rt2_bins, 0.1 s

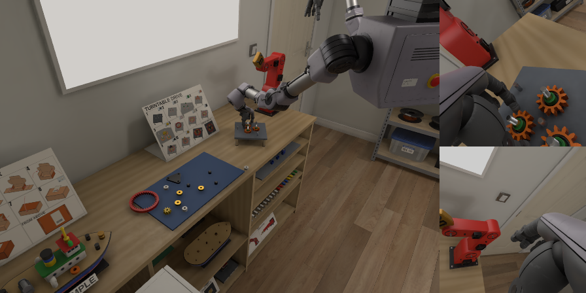R 622 38 645, 0 0 -100, 100 0 0, 96, tips 15 -12 123, 26 105 124, 5 106 125, -16 106 122, -40 102 103. L 596 349 77, 0 0 -100, -64 76 0, 25, tips 15 -18 125, 23 -72 126, 5 -45 63, -12 -43 56, -28 -40 51. Base. Camera -838 778 891, 82 -15 -54, -18 -98 0

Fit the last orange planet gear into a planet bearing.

0 128 128 128 128 128 128 0 128 128 128 128 128 128 128 128 128 128 128 128 128 128 128 128 128 128 128 128 128 175 128 128 128 128 129 128 128 128 129 128 128 128 128 129 129 128 128 128
